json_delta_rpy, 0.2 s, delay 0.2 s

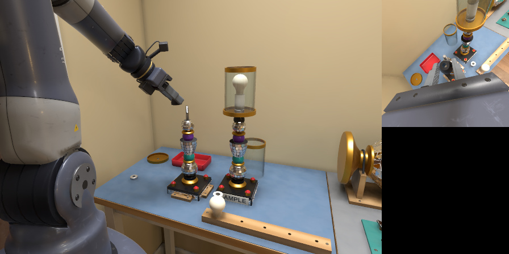R 496 32 329, 62 -35 -70, -50 -87 0, 33. Base. Camera -122 -348 458, 84 45 -29, 46 -89 -4

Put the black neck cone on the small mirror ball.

{"arm": {"position": {"x": 13.7, "y": -8.2, "z": -0.8}, "grip": 0.24}}
